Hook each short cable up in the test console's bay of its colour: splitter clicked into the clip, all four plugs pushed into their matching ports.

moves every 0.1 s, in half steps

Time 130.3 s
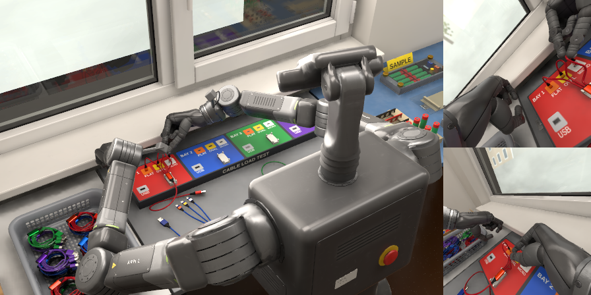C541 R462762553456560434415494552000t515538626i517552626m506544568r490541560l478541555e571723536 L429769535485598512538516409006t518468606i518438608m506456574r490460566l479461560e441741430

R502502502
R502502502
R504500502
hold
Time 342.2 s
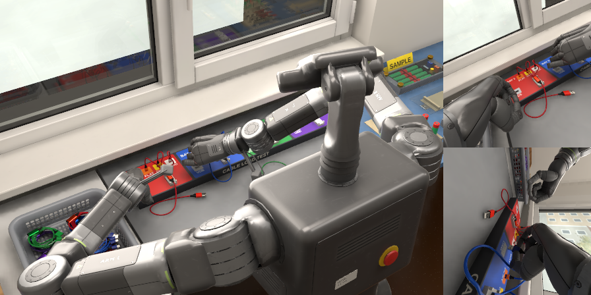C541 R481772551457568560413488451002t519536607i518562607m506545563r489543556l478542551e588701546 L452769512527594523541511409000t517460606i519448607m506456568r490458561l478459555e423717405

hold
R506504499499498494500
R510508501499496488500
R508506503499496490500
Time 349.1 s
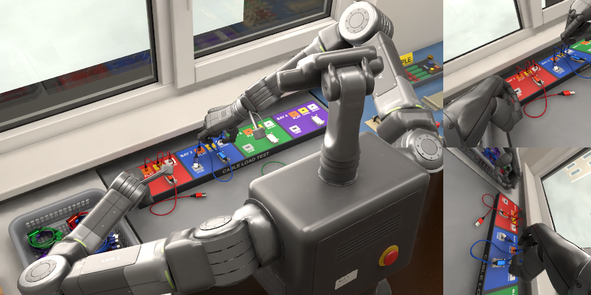C541 R497759554494596526401496490012t517528606i517566608m507543574r490541566l478539560e581660539 L452769512527594523541511409000t517460606i519448607m506456568r490458561l478459555e423717405

R510494503486508495500e506496499
R510494503486508497500e521514510
R510496499486506497500e534532519
R512496501486506497500e538538521
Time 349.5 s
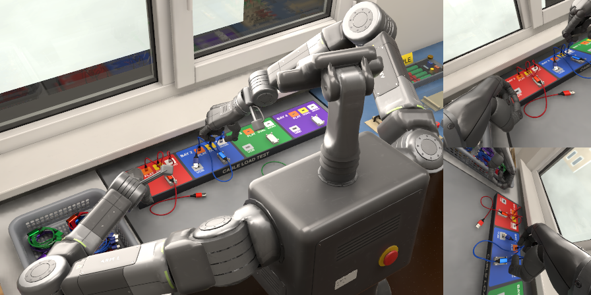C541 R499758554497599517400498496012t517528606i517566608m507543574r490541566l478539560e584662540 L452769512527594523541511409000t517460606i519448607m506456568r490458561l478459555e423717405

R512496501487506495500e536540519
R510496501490506497500e523528512
Re515516507
Li500501499
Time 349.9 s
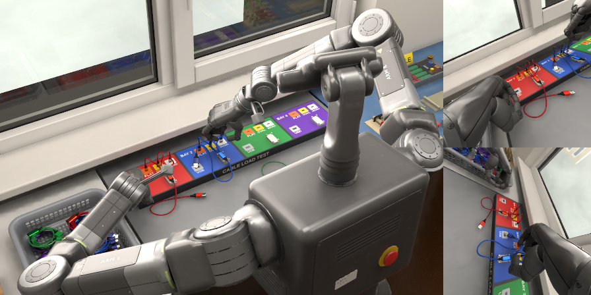C541 R501758554500600510400500499012t517528606i517566608m507543574r490541566l478539560e590667543 L452769512527594523541511409000t517460606i519448607m506456568r490458561l478459555e423717405

hold
hold
R480504500498502498500t500498500i500502500
R456512500495506494500e460536504
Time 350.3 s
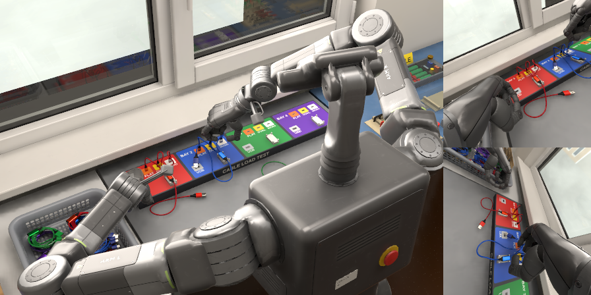C541 R499758554500600509400500500012t517528606i517566607m507543574r490541566l478539560e588668543 L452769512527594523541511409000t517460606i519448607m506456568r490458561l478459555e423717405

R438522498493510493500t500498500e446554505 Li500502499
R432530498491512493500e436558500
R438544500493508495500e433556494
R452556500496506496500e441556491
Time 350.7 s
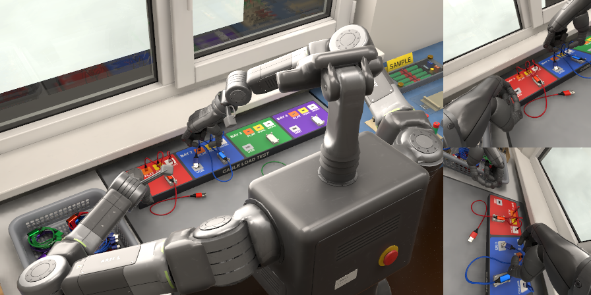C541 R486765554506600503400506506015t517526606i517568608m507543574r490541566l478539560e576680543 L452769512527594523541511409000t517460606i519448607m506456568r490458561l478459555e423717405

R472560503e455550492
R488554503
R496542502
R500528500
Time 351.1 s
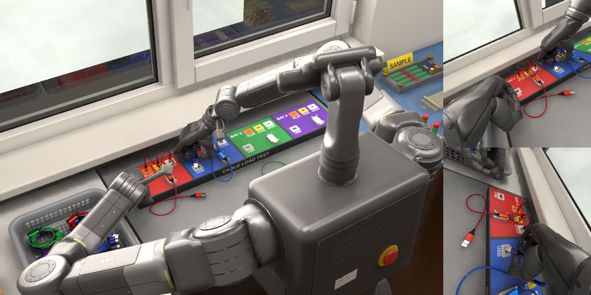C541 R482776555507600502401507508015t517526606i517568608m507543574r490541566l478539560e569689542 L452769512527594523541511409000t517460606i519448607m506456568r490458561l478459555e423717405

R502512500
hold
hold
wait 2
R504498500t500505500i500495500
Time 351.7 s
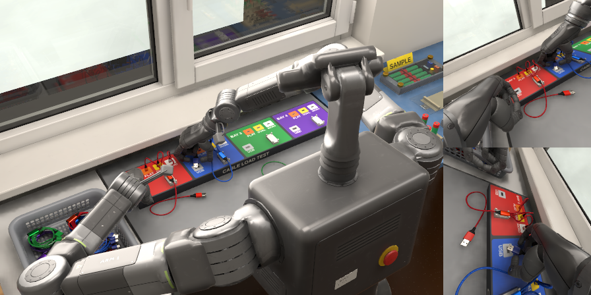C541 R482778555507600502401507508015t517526606i517568608m507543574r490541566l478539560e569690542 L452769512527594523541511409000t517460606i519448607m506456568r490458561l478459555e423717405

R506498499
hold
Ri500495500
Rt500501500i500495500
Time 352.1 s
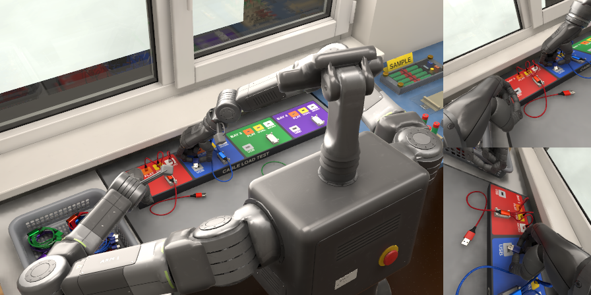C541 R482778555507600502401507508007t517531606i518562608m507543574r490541566l478539560e570690542 L452769512527594523541511409000t517460606i519448607m506456568r490458561l478459555e423717405

Rt500502500
Rt500503500i500495500
Rt501502498i501497498
Rt501509495i502490494m500500497r500500497l501500498
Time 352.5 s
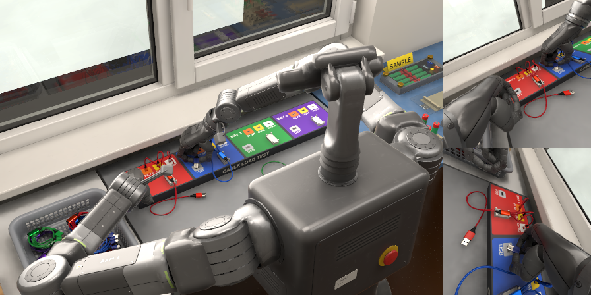C541 R482778555507600502401507508004t518532606i518559608m507543574r490541566l478539559e570690542 L452769512527594523541511409000t517460606i519448607m506456568r490458561l478459555e423717405

Rt502516490i503485489
Rt502517491i503484490m500500497r500500497l501500497
R502494498506496501500t503523486i504479485m500500497r500500497l501500497
R503486494518490504500t504527481i504475480m500500497r500500497e504484502
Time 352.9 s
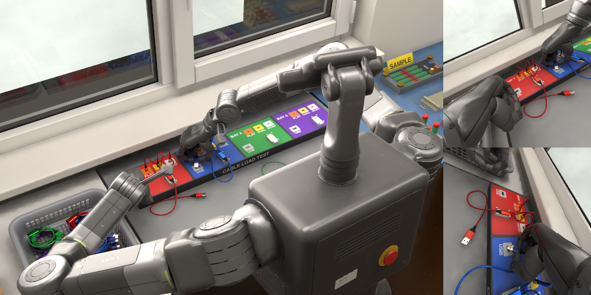C541 R482778555507600506400506506002t518534605i519558606m507543570r490541562l479539556e569689542 L452769512527594523541511409000t517460606i519448607m506456568r490458561l478459555e423717405

R503482490531484507500t504529479i505473479m500500497r500500497l500500498e508480503
R503484490535482511500t505530478m500500497r500500497l500500498e514486505
R503488488537480513500m500500497l500500498e527512510
R501488488542476516500t504529478m500500497r500501497l500501498e552552515
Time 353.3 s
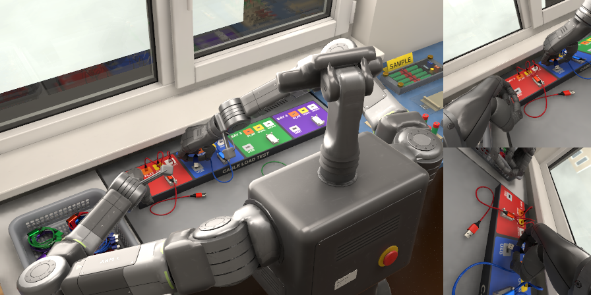C541 R482775553497595531400499493001t518535605i519558607m507543566r490540559l479539553e573687543 L452769512527594523541511409000t517460606i519448607m506456568r490458561l478459555e423717405

R501488490548474518500e560576515
R501486494552472521500t504528479i507472478m500501498l500501499
R501486494552472521500
R503492492550472523500t505527480i507471477r499501499l500501499
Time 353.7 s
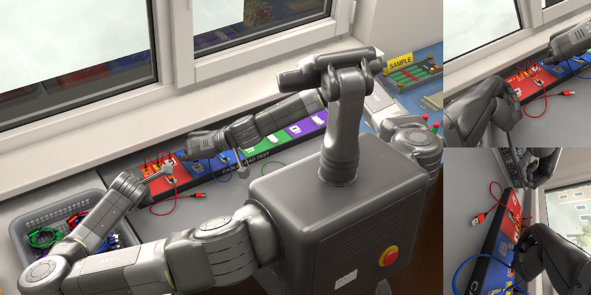C541 R481772553476577559404491472001t517536605i518559607m507544564r490541557l478540552e584702545 L452769512527594523541511409000t517460606i519448607m506456568r490458561l478459555e423717405

R503496494551472525500
R504502496544474524500t505528479i507470477m500501499l500501499
R504506498534478521500
R504506498521486514500
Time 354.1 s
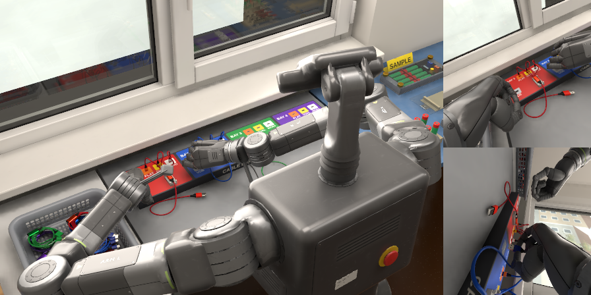C541 R480772552456555571412487455001t517537604i518559608m507545563r490542556l478542551e594718542 L452769512527594523541511409000t517460606i519448607m506456568r490458561l478459555e423717405

R504502500 Li500503499
Ri508469474r500501499
hold
hold
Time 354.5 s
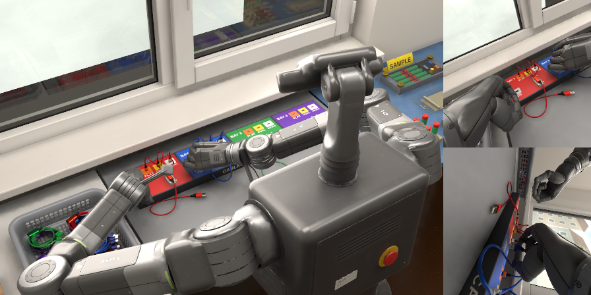C541 R481772553453551572413487452000t516539602i518561609m507545563r490543556l478542551e596721541 L452769512527594523541511409000t517460606i519448608m506456568r490458561l478459555e423717405

R502500502497494508500t506524484i508469475 Li500502499
R504500504492486517500t505522487i507470477
R507504505490484519500t505520489i507471479
R507502505490484519500t505519489i507472480
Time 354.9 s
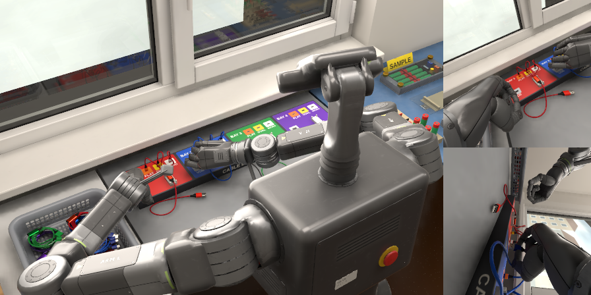C541 R480773553442549565419475446000t516538603i518561609m507545563r490543556l478542551e601728538 L452769512527594523541511409000t517460606i519448608m506456568r490458561l478459555e423717405

R504502502493490511500t504519489i506473481
R504500502498496504500t504519490
Rt504519490i506474482
hold
